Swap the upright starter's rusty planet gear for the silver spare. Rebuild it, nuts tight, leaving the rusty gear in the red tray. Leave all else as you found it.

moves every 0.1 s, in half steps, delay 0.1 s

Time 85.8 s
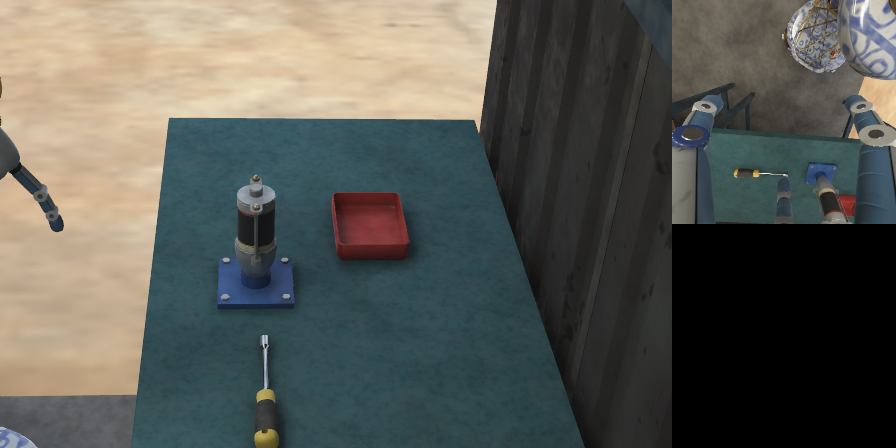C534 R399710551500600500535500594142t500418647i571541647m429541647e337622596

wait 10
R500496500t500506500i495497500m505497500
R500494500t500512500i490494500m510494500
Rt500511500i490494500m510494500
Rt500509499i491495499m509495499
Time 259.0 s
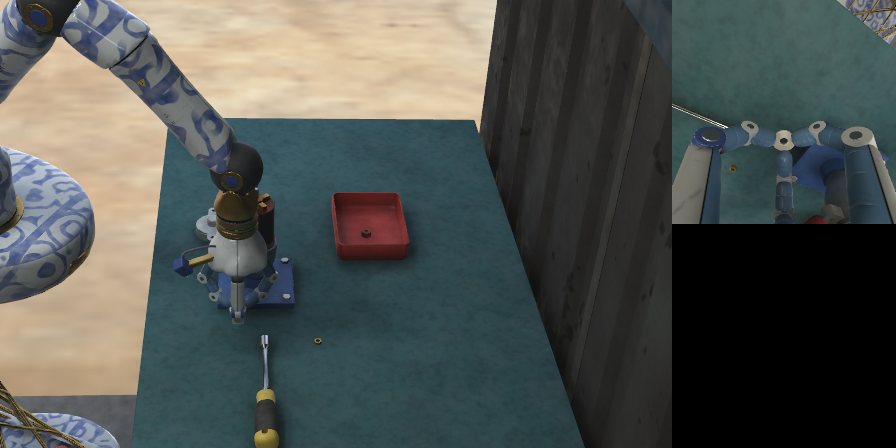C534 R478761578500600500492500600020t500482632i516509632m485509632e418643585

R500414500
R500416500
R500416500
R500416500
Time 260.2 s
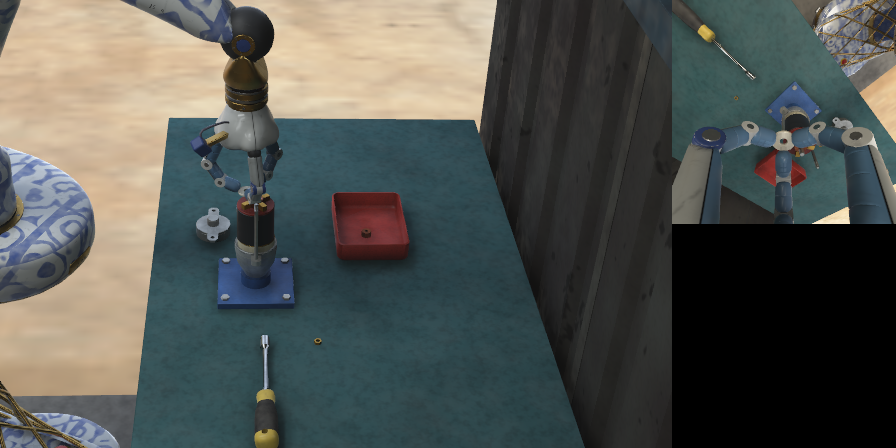C534 R480720594500600500461500592020t500482632i515509632m485508632e403630596

R509506547500474500500
R506508523502486500500
R502504510502494500500
hold
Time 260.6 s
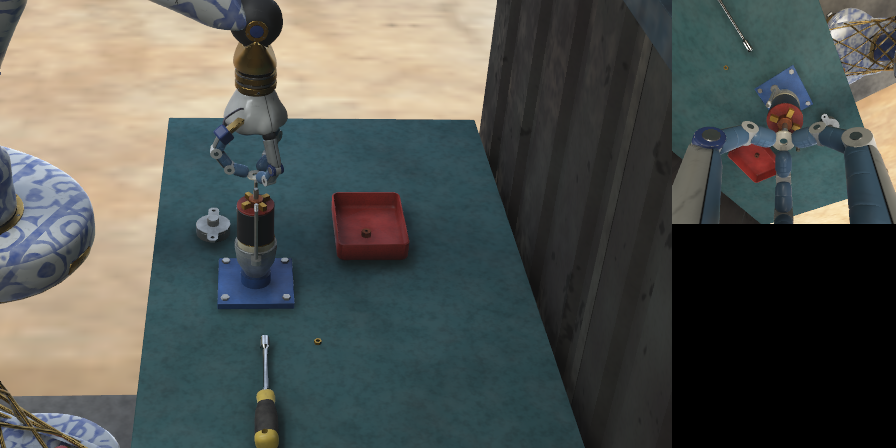C534 R482721605500600500443500582020t500482632i515509632m484508632e405631598

hold
hold
Ri492494495m509496495
hold
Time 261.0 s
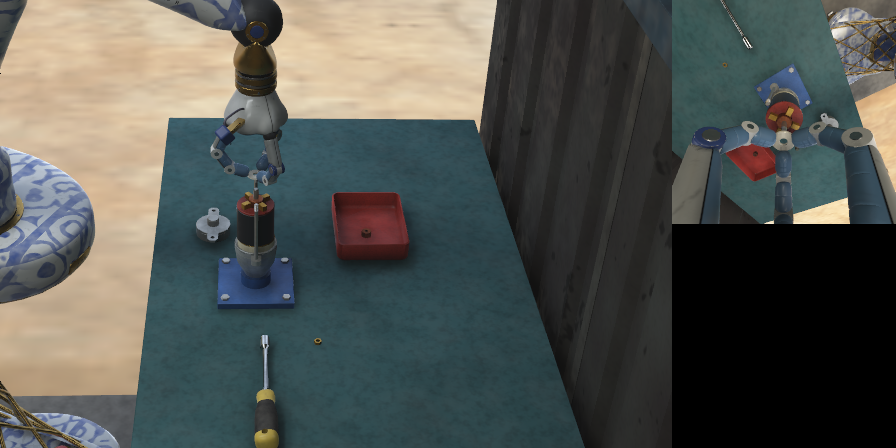C534 R482721605500600500442500582020t500482632i515509632m484508632e405631598

R500504500
R500512500
R500516500
R500518502
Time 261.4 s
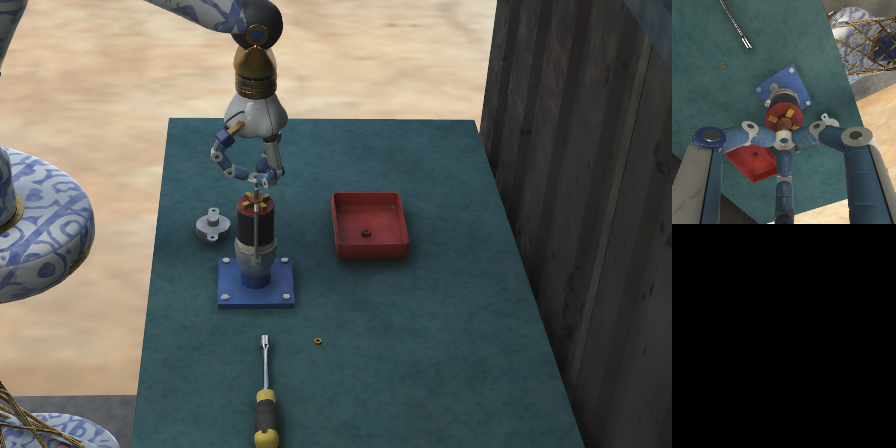C534 R482722605500600500442500582019t500482632i516509633m486509632e405631598

R498518502t500506497i490495493m507495495
R498514500
R500508500
R500504500
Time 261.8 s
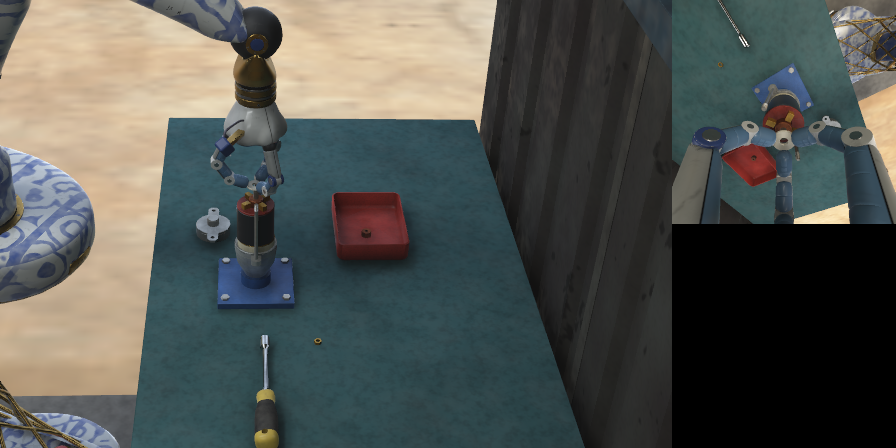C534 R482725605500600500442500582019t500482632i515509632m485509632e407632597

hold
hold
R502502500
R502504500
R500506500
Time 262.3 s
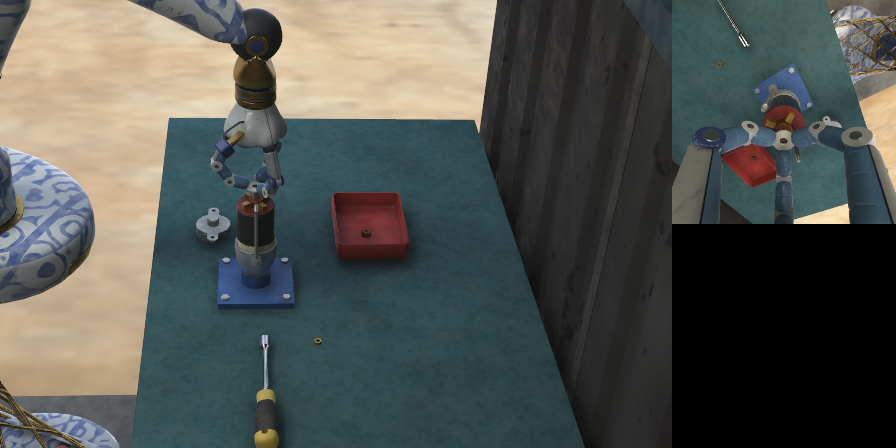C534 R482726605500600500442500582019t500482633i515509632m485508632e407632597

R500506500
R500506500
R500504500
hold
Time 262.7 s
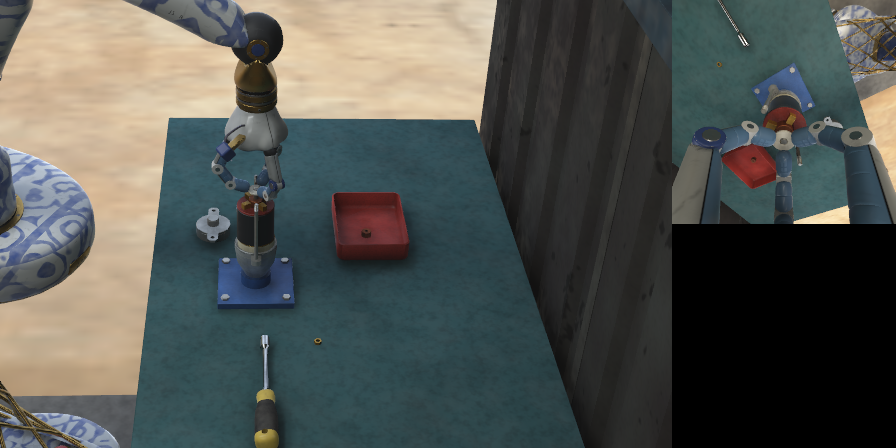C534 R482728605500600500442500582019t500482633i515509632m485508632e408632597

hold
R500506500
R500512500
R500514500
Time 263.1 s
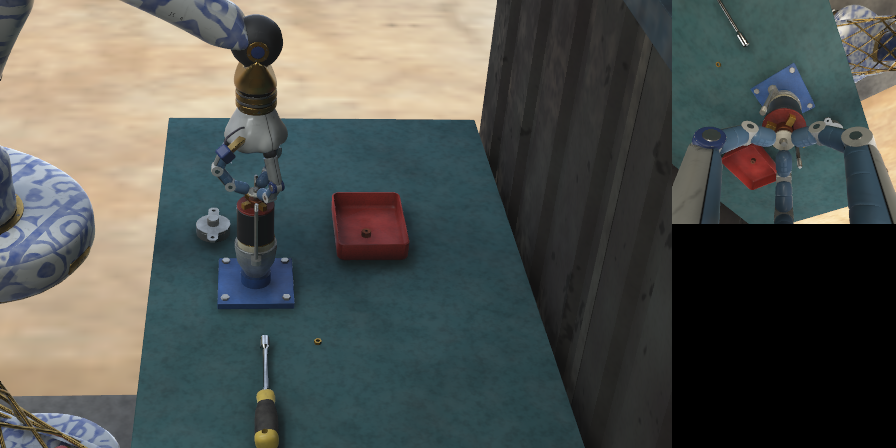C534 R482729605500600500442500582019t500482633i515509632m485508632e408633597

R500512500
hold
R500502500
hold
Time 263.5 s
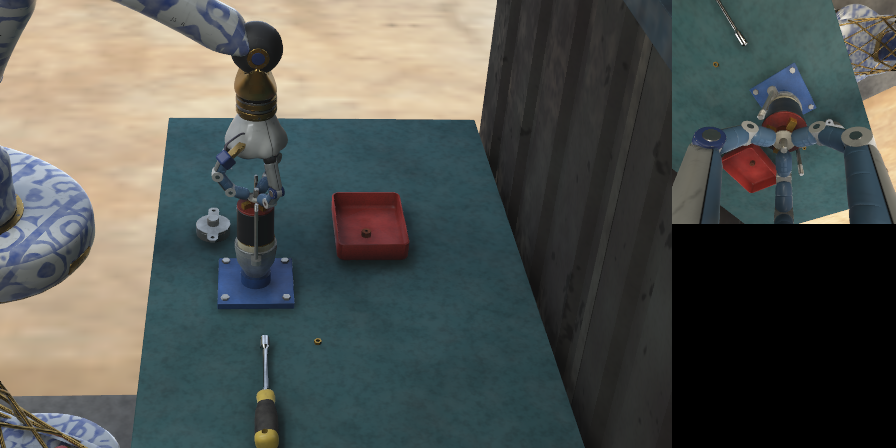C534 R482731605500600500442500582019t500482633i515509632m485508632e409633596

hold
Rt500503498i495498497m504498498
R500500500500498500500t500499500i499500500m501500500
Ri501500500m499500500
Rt500498500i502501500m498501500
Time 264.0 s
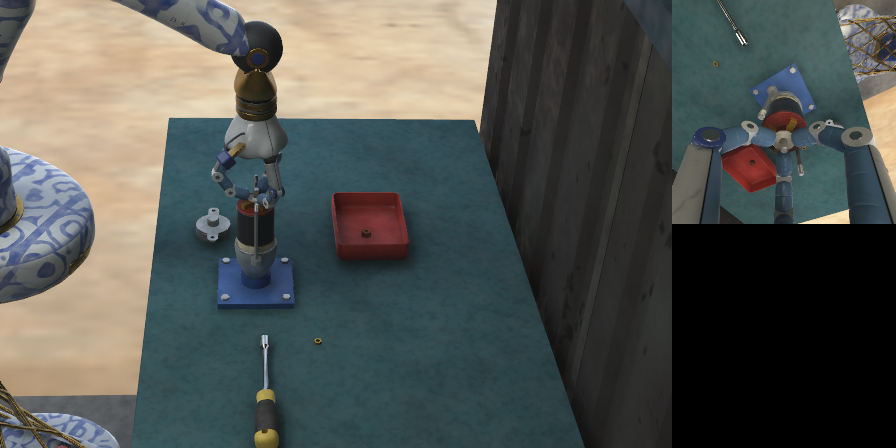C534 R482731605500600500442500581020t500481632i515509632m485508632e409633596

Rt500497500i503502500m497502500
R498498500t500494500i505503500m495503500
R498492500m495503500
R500482500500502500500t500497500i503502500
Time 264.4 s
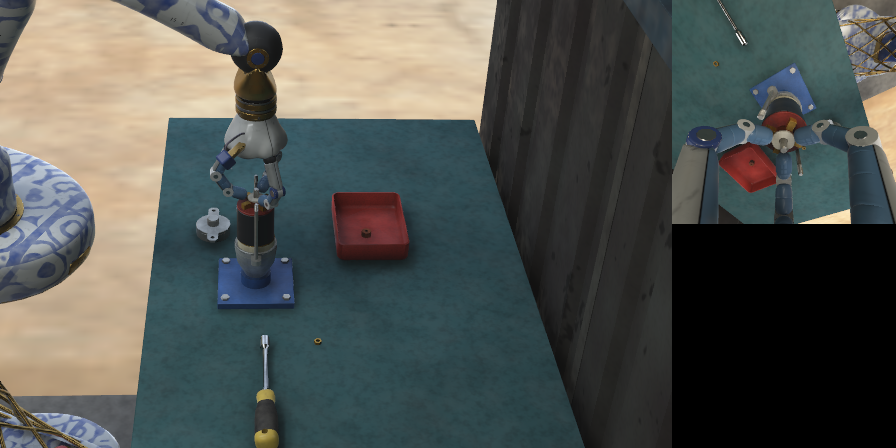C534 R482731605500600500442500581029t500477633i519511632m481511632e409633596

R500468500
R500456500
R500456500
R500468500
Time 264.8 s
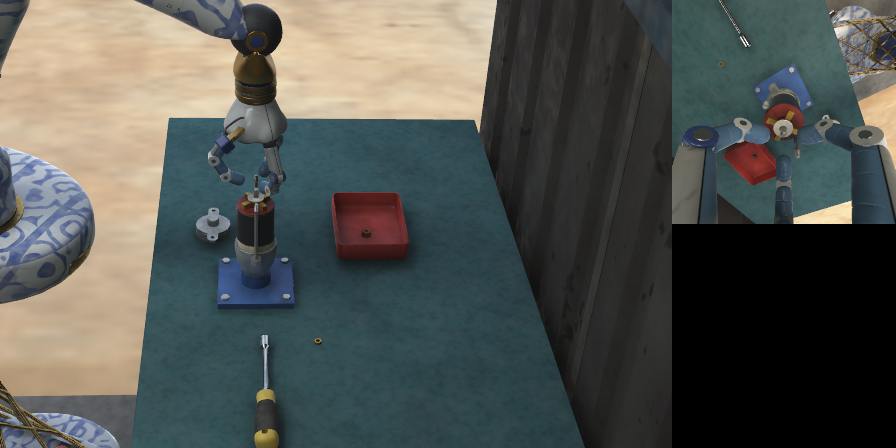C534 R482723606500600500442500582034t500475633i521512632m479512632e406632597

R500484498
R500494498
hold
hold
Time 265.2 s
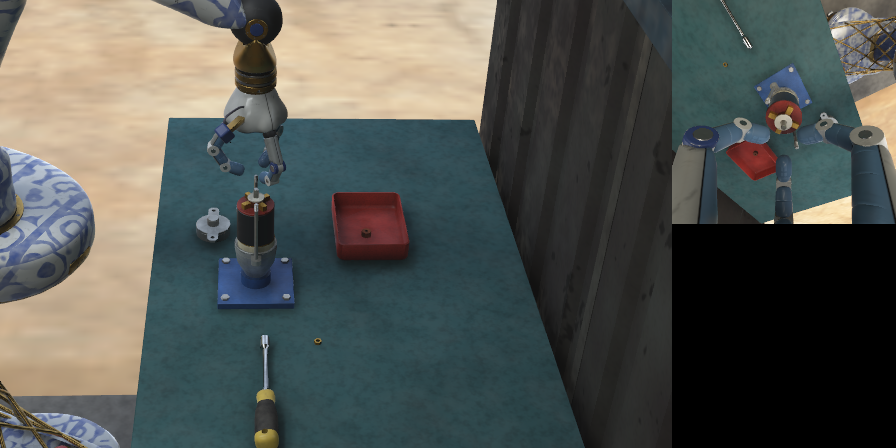C534 R482720605500600500442500582034t500475633i521512632m479512632e405631598

R492500512
R483500528
R471500550
R460502567
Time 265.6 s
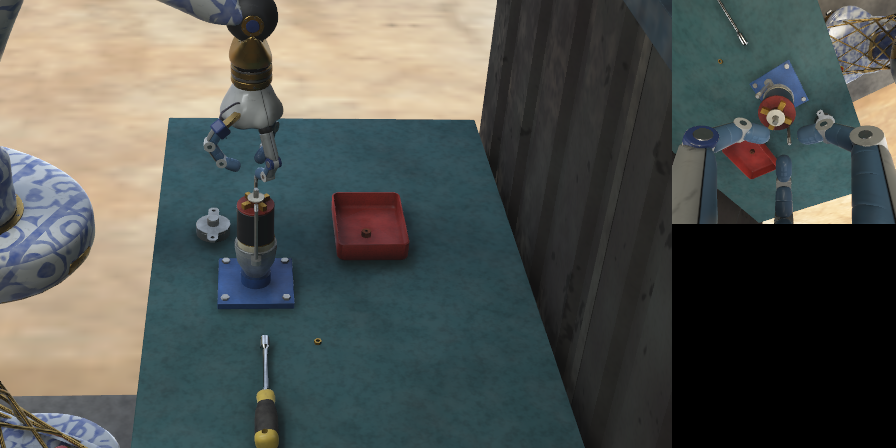C534 R480720609500600500443500582034t500475633i521512632m479512632e404630599

R454506578
R450512581
R453528576
R458546569
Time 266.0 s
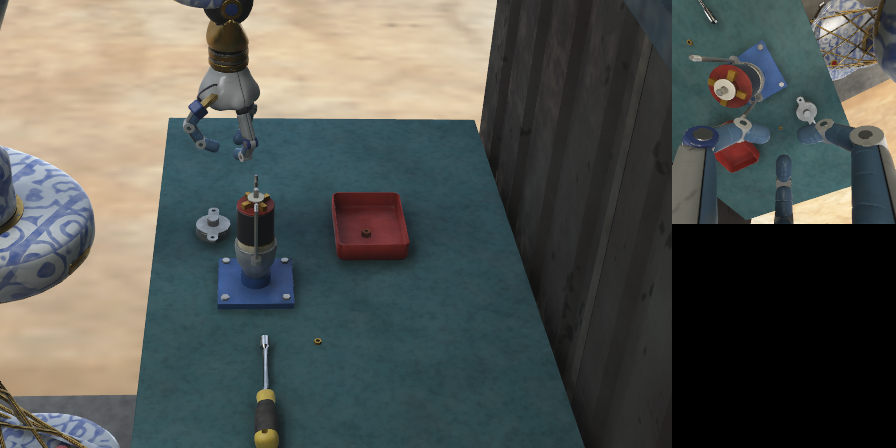C534 R471722624500600500442501582034t500475633i521512632m479512632e397627605

R468566555
R475580541
R482590532
R486592525
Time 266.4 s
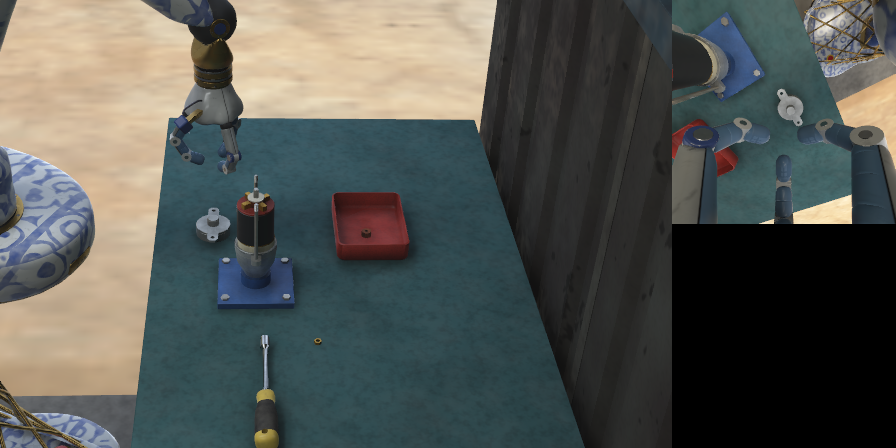C534 R463738637500600499442500582034t500475633i521512632m479512632e401628608

R491590516
R494584511
R495564507
R496540503
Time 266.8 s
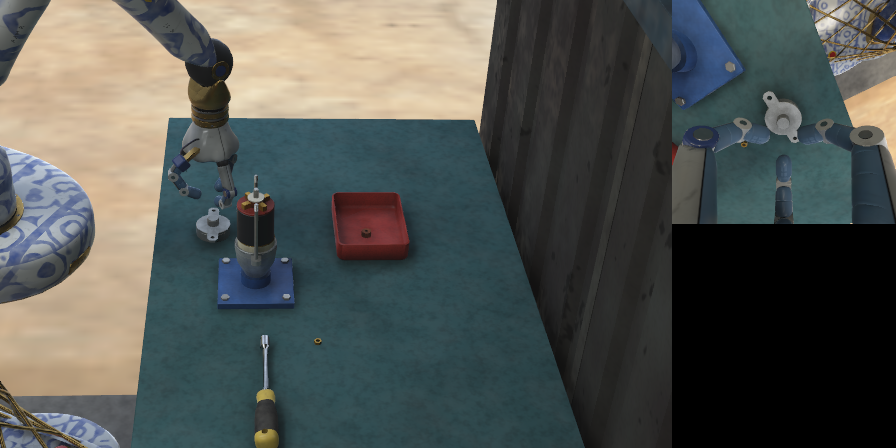C534 R461755640499600500442500582034t500475633i521512632m479512632e413634609

R498518500
hold
hold
hold
hold
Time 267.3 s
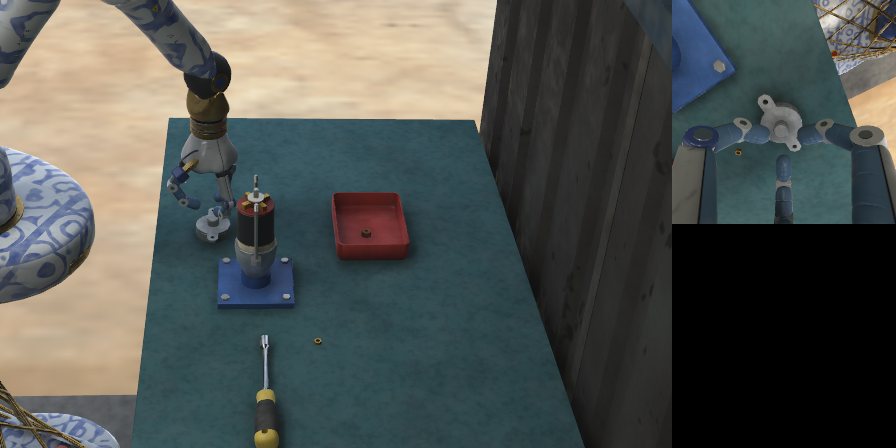C534 R460760641500600500442500582034t500475633i521512632m479512632e416636610

R504506497t500504500i498499500m502499500
R506516497t500503499i498499499m502499499
R506528499t500504498i495497498m505497498
R502532500t500499500i500500501m500500501
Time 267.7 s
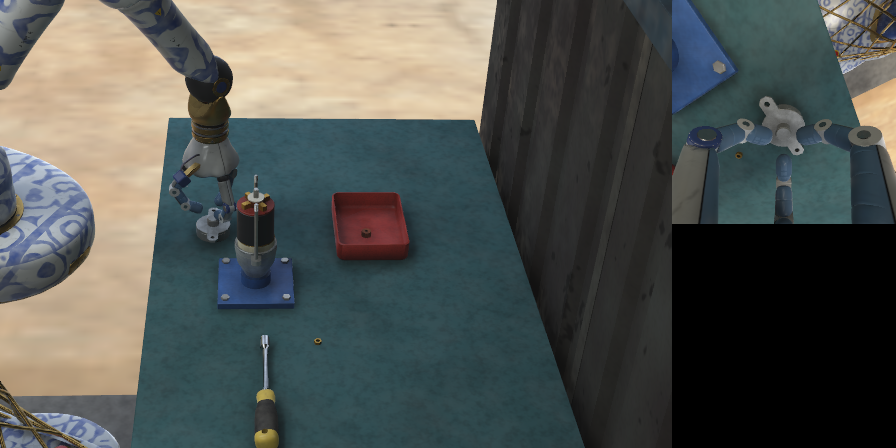C534 R461763640500600500442500582029t500478632i520511632m480511632e418637610

R500526500t500501500i498499499m502499499
R500516500t500500501i500500501m500500501
R500508500t500501500i498499499m502499499
Rt500503499i494497498m506497498
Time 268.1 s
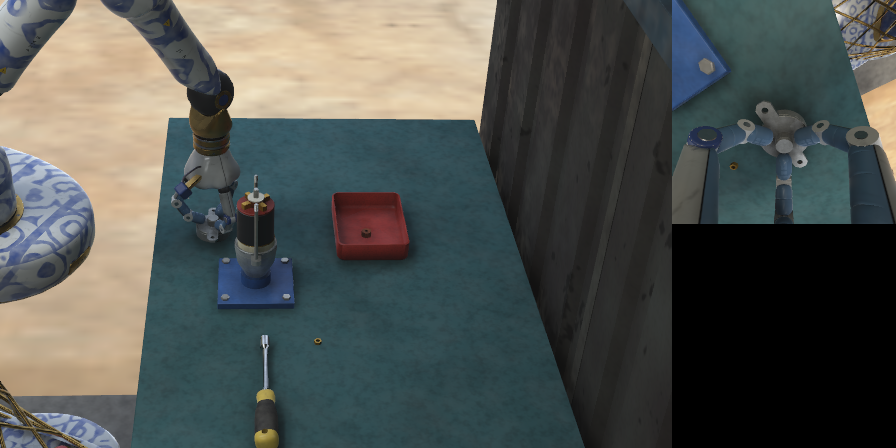C534 R461768641500600500442500582026t500478632i518510632m482510632e422640611

Rt500501500i499500500m501500500
Rt500500501i502501502m498501502
Rt500501501i500500502m500500502
Rt500504501i497498501m503498501
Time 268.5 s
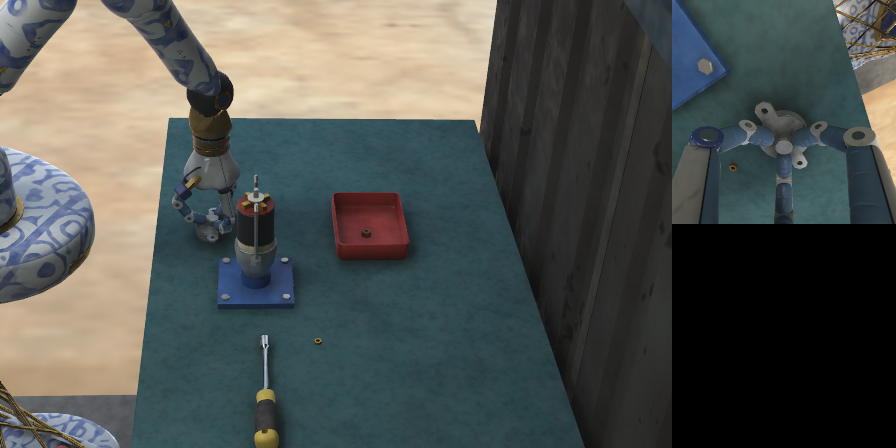C534 R461768641500600500442500582024t500480632i517510632m483510632e422640611

Rt500505500
Rt500505500i496497500m504497500
Rt500500499i499500500m501500500
Rt500504497i493496495m507497495
Rt500509494i487493490m513493490
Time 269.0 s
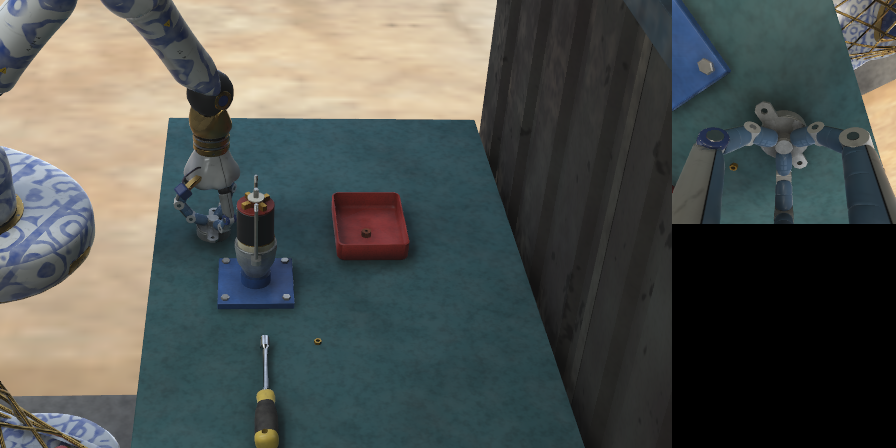C534 R461768641500600500442500582017t500484633i514508633m486508633e422640611

Rt500513492i483490486m517490486
hold
hold
R500488500
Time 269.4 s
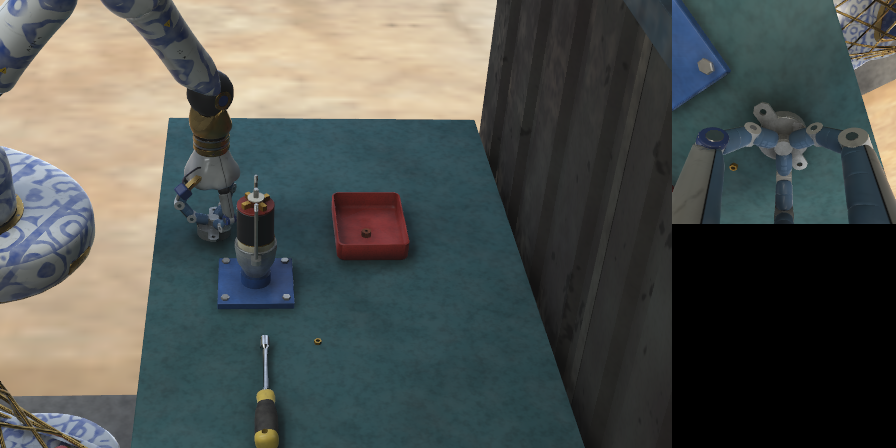C534 R461768641500600500442500582014t500485632i513508632m487508632e422640611

R500472500
R500444498
R500420498
R503404493
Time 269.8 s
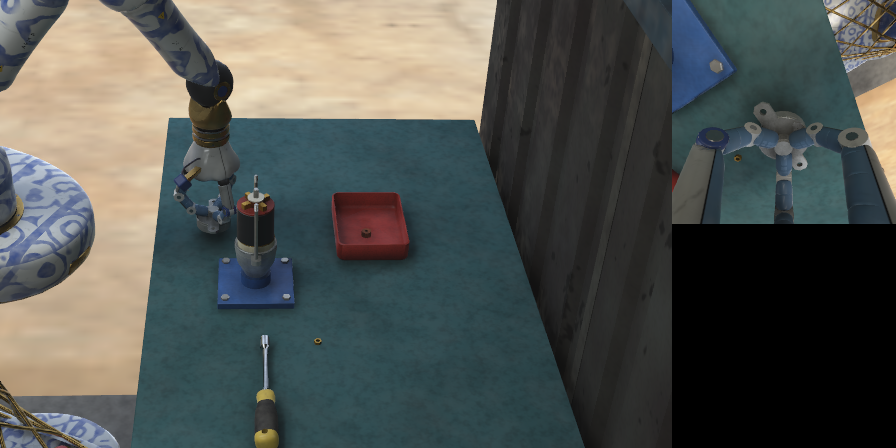C534 R461762640500600500442500582014t500485632i513508632m487508632e417637609

R506398489
R511396482
R514396477
R517400470
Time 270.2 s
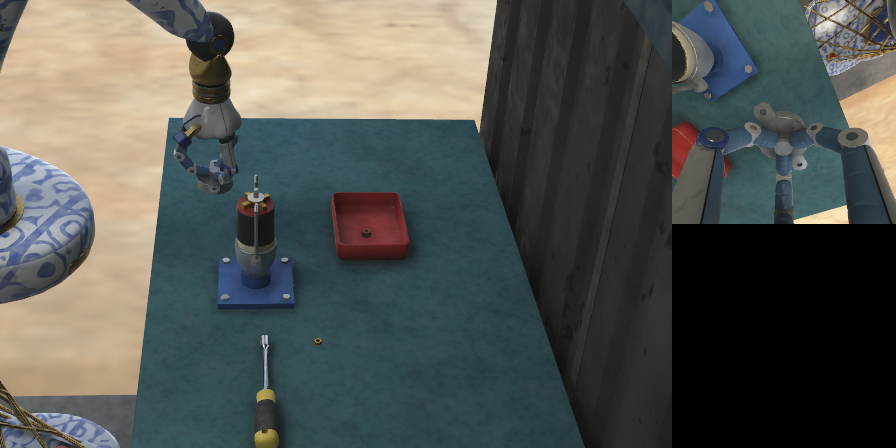C534 R462743639501600500442500582014t500485632i513508632m487507632e404629608

R521406461
R532422445
R543442429
R551466415
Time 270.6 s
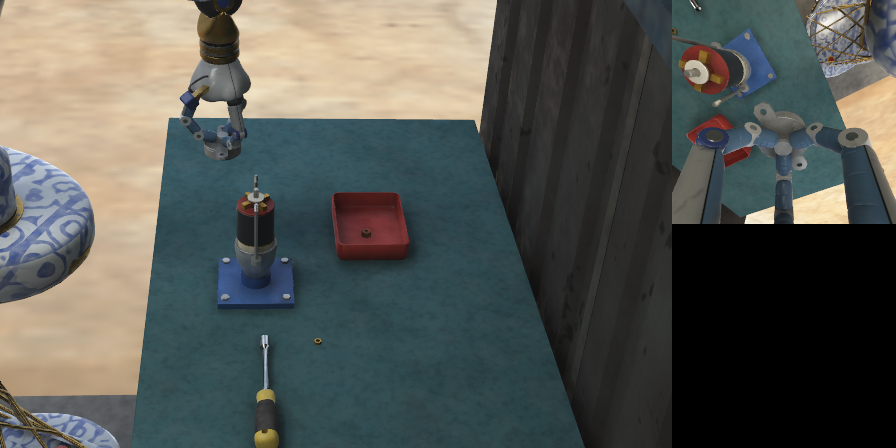C534 R467722631501600500442500582014t500485632i513508632m487507632e395626607

R552488411
R551506413
R544522420
R527532452
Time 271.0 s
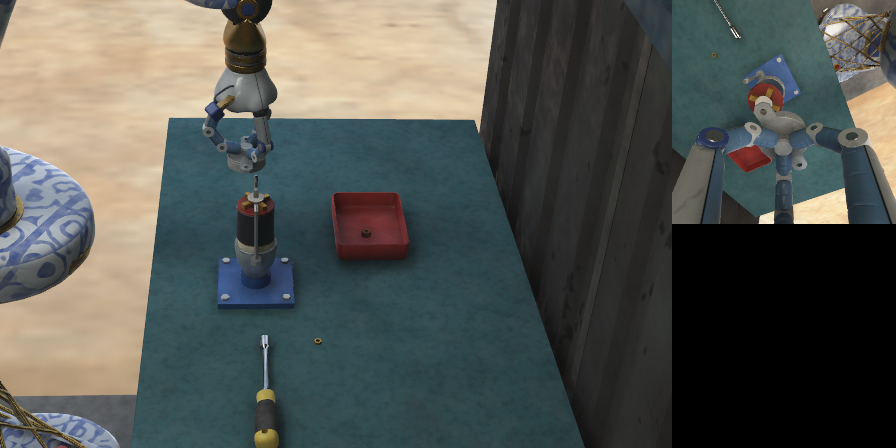C534 R479717611500600500442499582014t500485632i513508632m487507632e402629600

R509534484t500512491i485491488
R500520500
hold
hold
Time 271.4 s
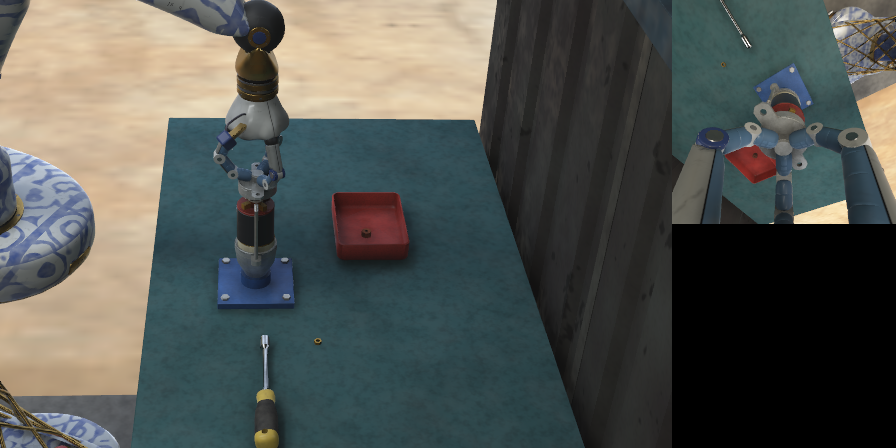C534 R483723605500600500442500582014t500485632i513508632m487508632e406632597

hold
R498504502500500502500
R496510503
R498512500498502502500
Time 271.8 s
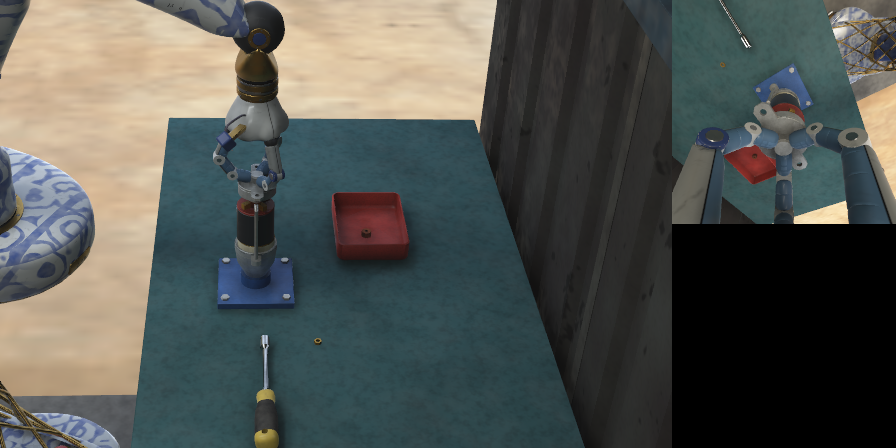C534 R482724605499600500442499582014t500485632i513508632m487508632e407632597

R498510500
hold
hold
hold
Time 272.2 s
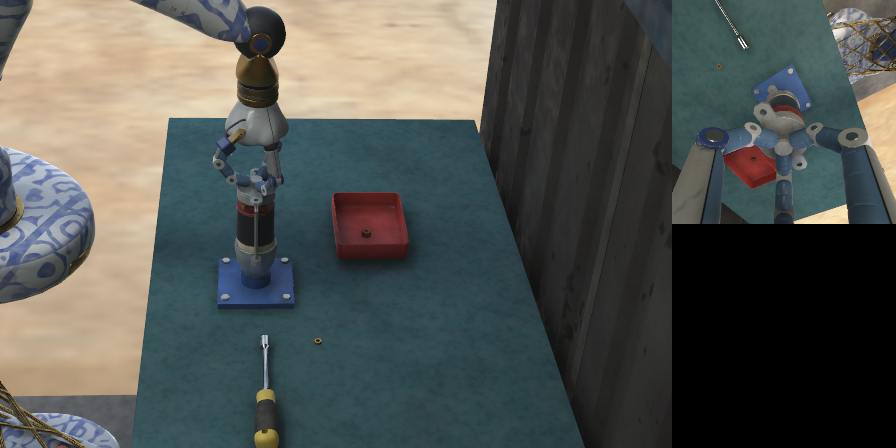C534 R482725605498600499443500582014t500485632i513508632m487508632e407632597

R500502498
R500506498
R500508498
R498506500
R498504500
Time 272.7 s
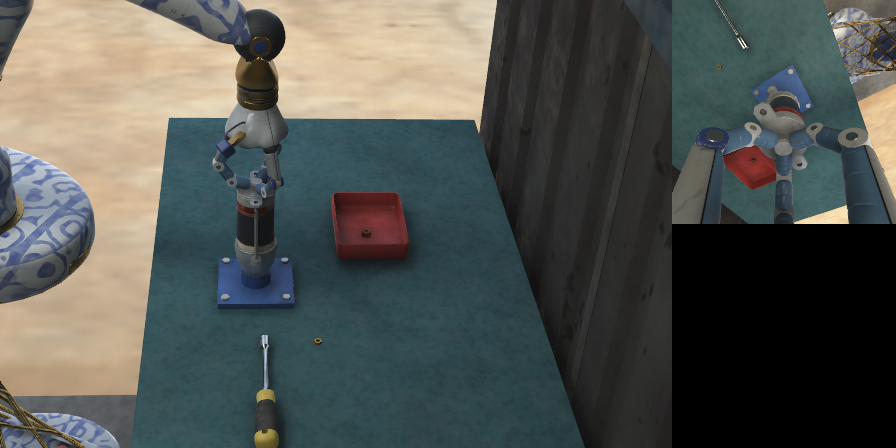C534 R482726605498600499443500582014t500485632i513508632m487508632e408633596

hold
R500500500
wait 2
R500504500
R500508500
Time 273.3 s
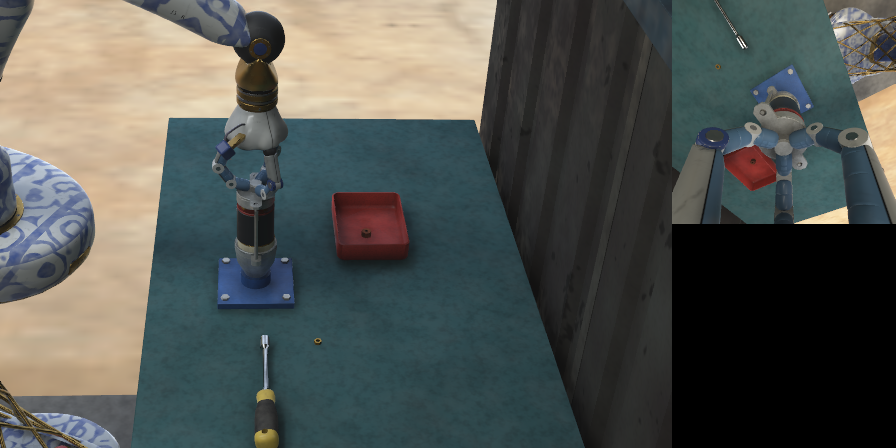C534 R482727605498600499443500582014t500485632i513508632m487508632e408633596

R500512500
R500512500
hold
hold
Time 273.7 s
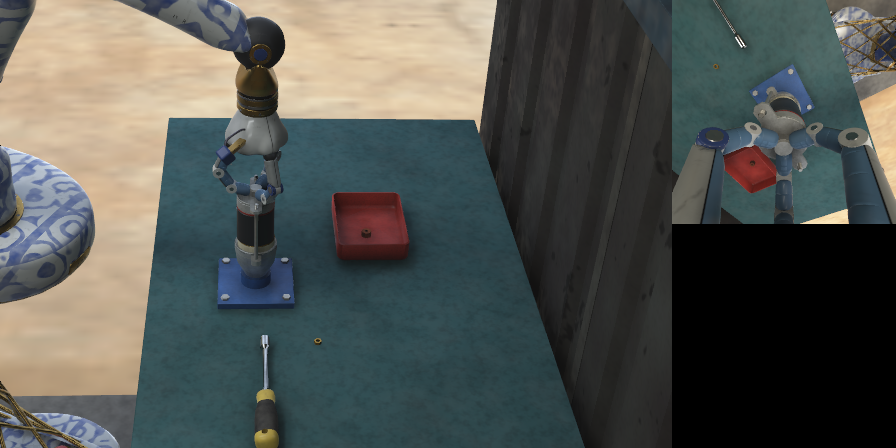C534 R482729605498600499443500582014t500485632i513508631m487508632e409633596

Rt500506496i492495495m509495494
R500502500500498502500t500500499i499500500m501500500
Rt500499500i501500500m499500500
R500500498500500500500t500498500i501501500m499501500
R500488498t500498500i502501500m498501500
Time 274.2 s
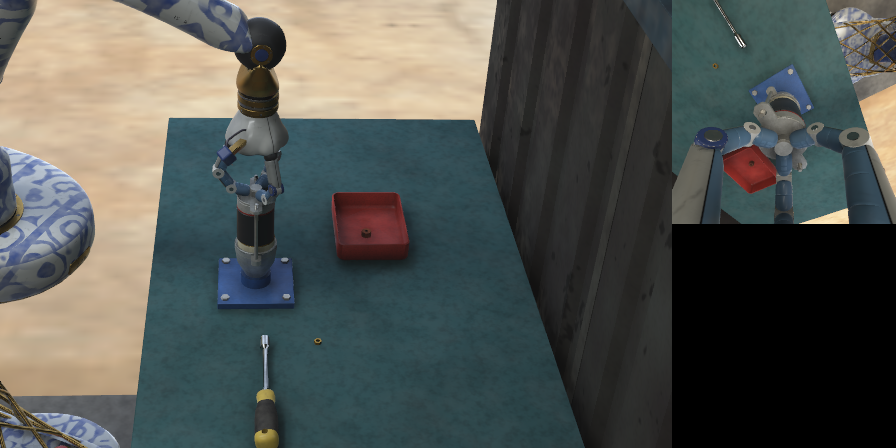C534 R482729605498600500442499582016t500484632i514508632m486508632e409634596

R502474498500502500500t500498500
R513458483500506500500m499501500
R526454465500512500500m499501500
R544468443500520500500i501501500
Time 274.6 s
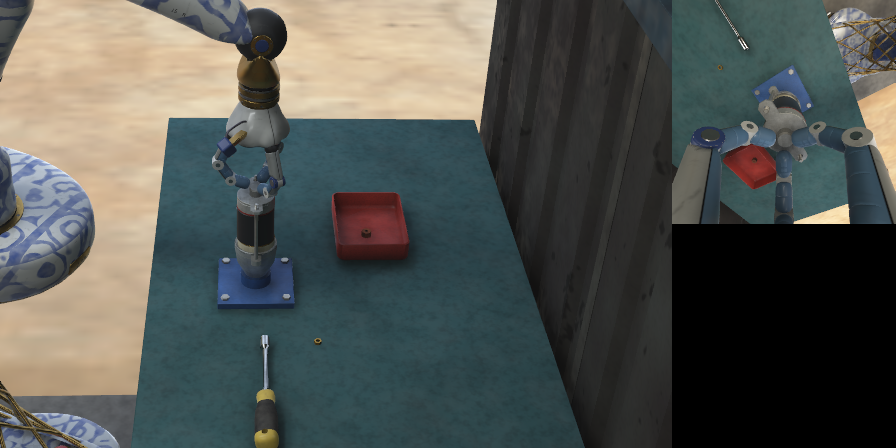C534 R483724604498600500444499583020t500481632i515509632m485509632e408633596

R556488428500526500500t500499501
R562504421500528498500m499500501
R560518421500530498500
R554540431500532498500
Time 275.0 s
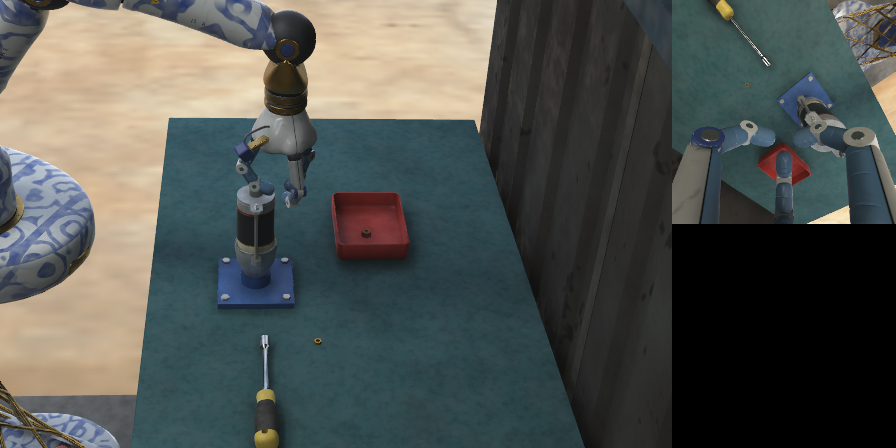C534 R495720589498600500460499592022t500481632i516510632m484509632e416639591

R548562440498532498500
R536580454498530498500
R525592469499528496500
R516598479499528496500
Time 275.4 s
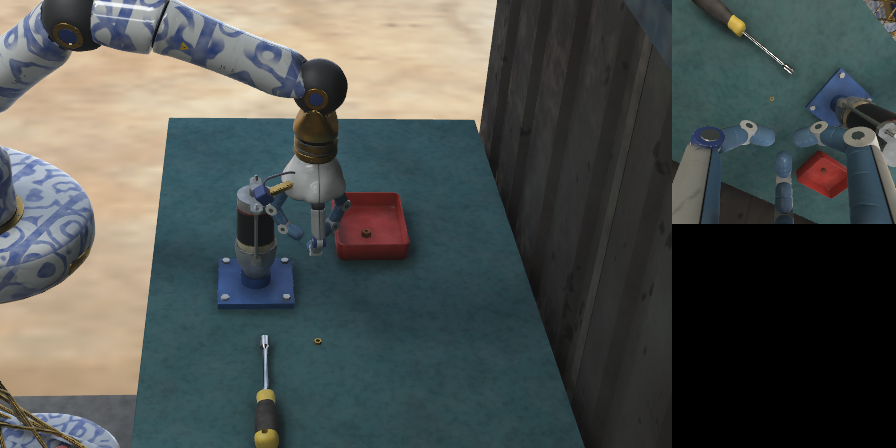C534 R505733577498600500482499598023t500480633i516510632m483509633e427650585

R513602485500528498500
R510600490500526498500
R507594493498522498500
R501570496498514498500
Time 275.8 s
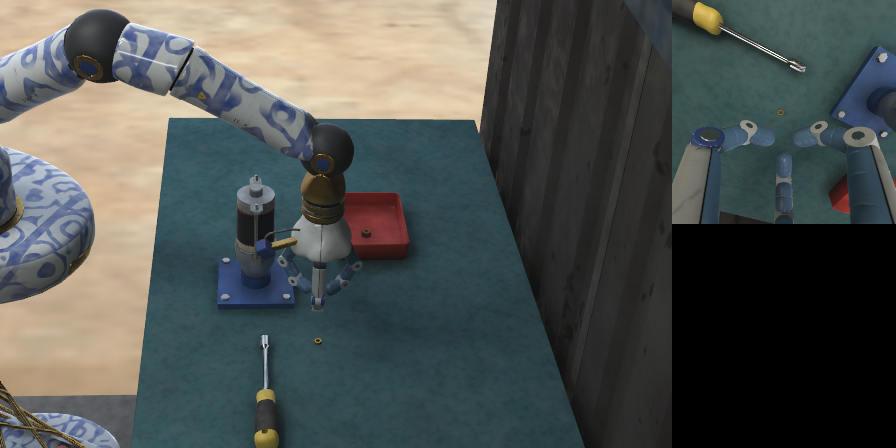C534 R508752573499600501500499600023t500480633i516510632m483509633e434660582

R500544500
R498520500
R500506502
hold
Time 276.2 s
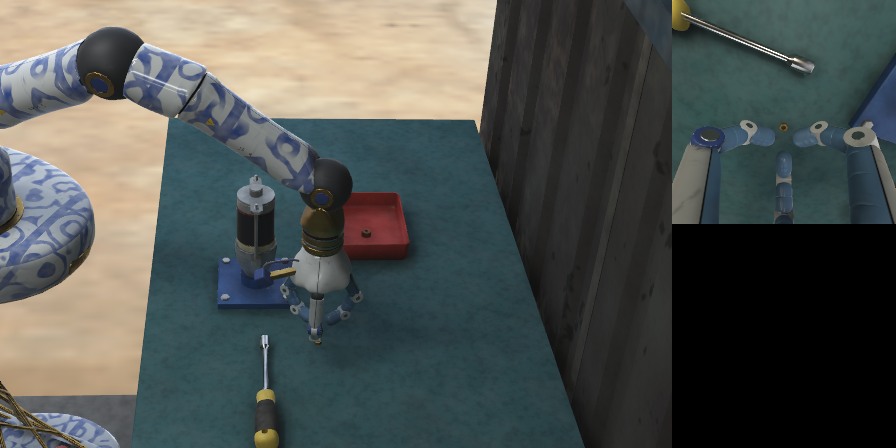C534 R508765572499600500509500600023t500480633i516510632m483509633e436665582

hold
R500508498t500503500i498498501m503499500
R500518498t500502499i498498499m503499498
R500528498t500506497i493495496m508495495
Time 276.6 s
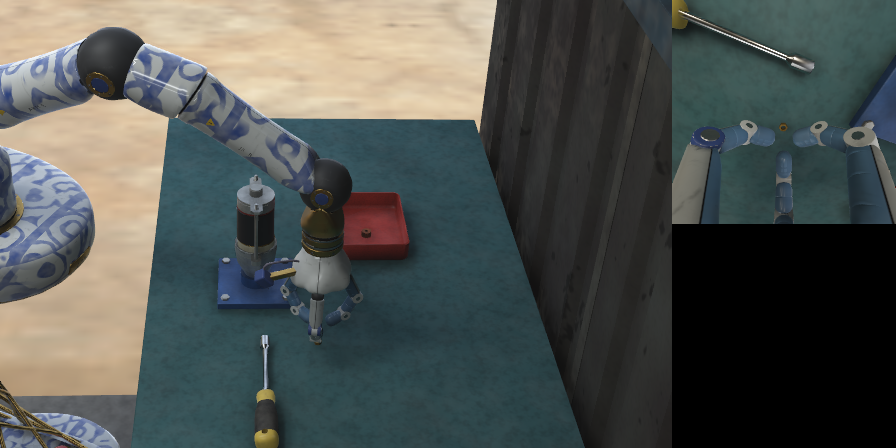C534 R508766572499600500509500600022t500481633i516510632m484509633e437665582

R500534500t500501499i498499499m502499499
R500528500t500504498i495497497m505497497
R500518500t500499502i502501503m497502503
Rt500501500i498499500m501499500
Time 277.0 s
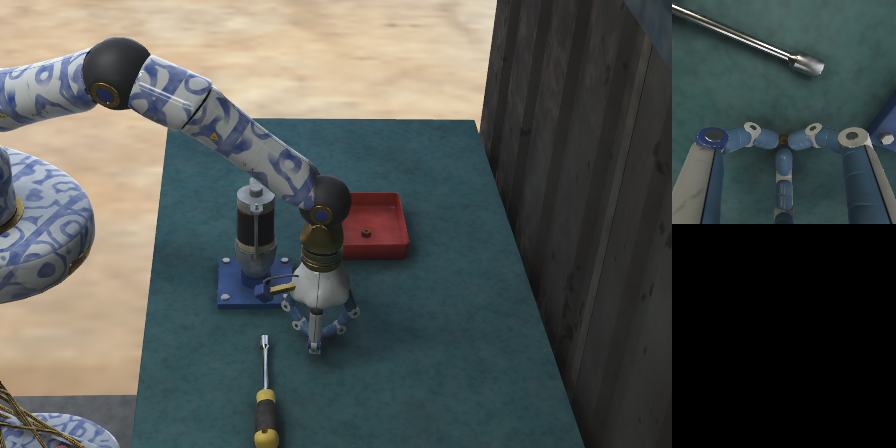C534 R508772572499600500508500600012t500485631i512507630m489506630e438668581

Rt500498502i503502503m497502503
Rt500499501
hold
Rt500503500i498499500m502499500
Rt500505500i495497500m504497500
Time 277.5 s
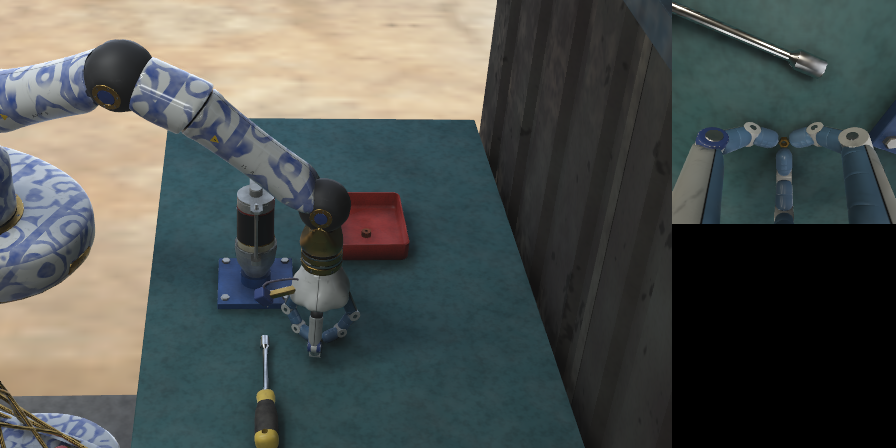C534 R508773572500600500508500600015t500484632i513508633m487508633e439669581

Rt500505500
R500500500t500504500i495497500m504497500
Rt500499500i499500500m502499500
Rt500501499i497498498m503499498
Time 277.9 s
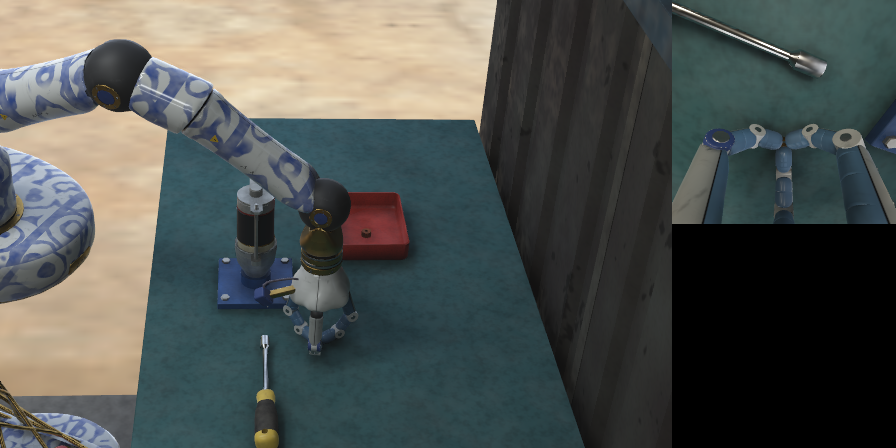C534 R508773572500600500508500600006t500489633i509505634m490505633e439669581

Rt500503498i495497496m505498496
Rm504498496
hold
Ri496498497
Rm503498498
R500500500
R500490500
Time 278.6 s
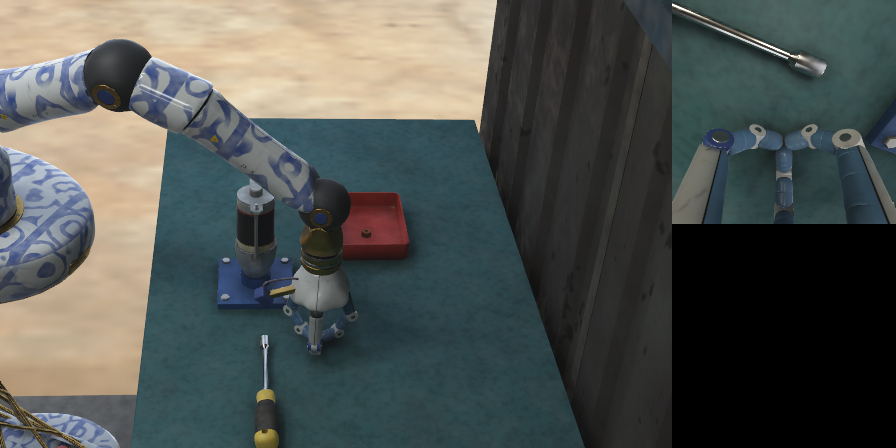C534 R508773572500600500508500600005t500489632i509505632m491505632e439669581

R500478500
R500452500500498500500t500503498i496497497m504497497
R498430500500496500500i495497496m505497497
R496412503500490500500t500504497i494496495m506496496
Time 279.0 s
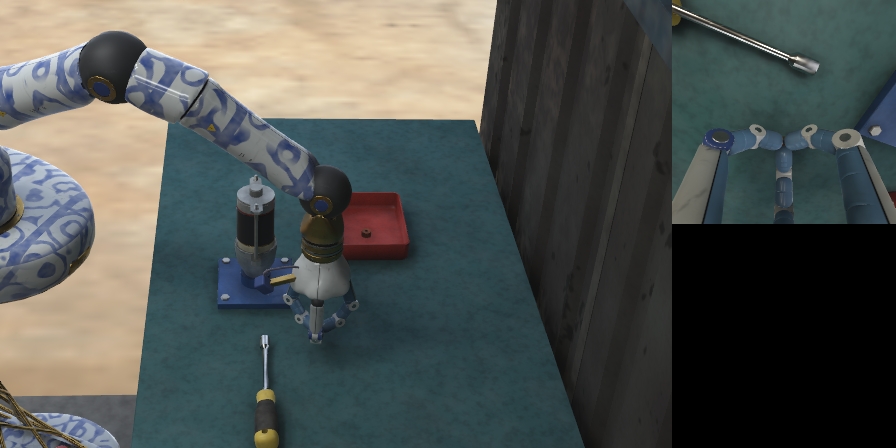C534 R508766572500600500508500600005t500489632i508505632m491505632e437666582

R494404503500484500500
R493402505500478500500
R488404510500474500500
R483406518500474502500
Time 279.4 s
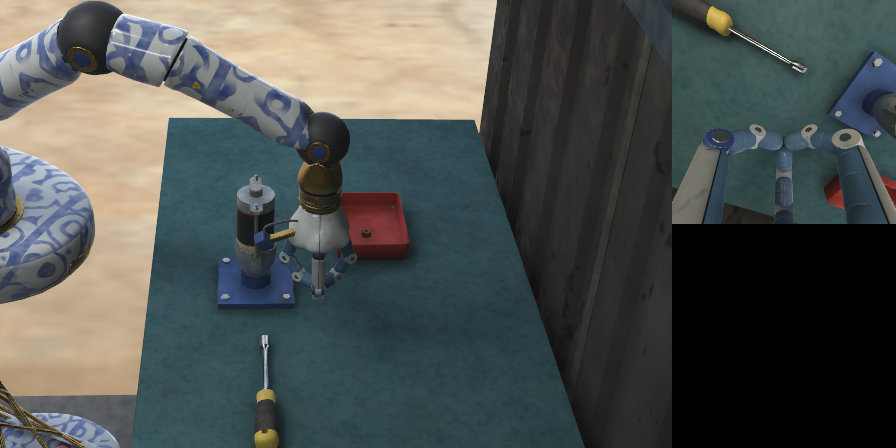C534 R507748573500600499497501600005t500489632i509505632m491505632e431656583

R478408523500474502500
R469414528502472502500
R458422537500470502500
R447444551500470502500
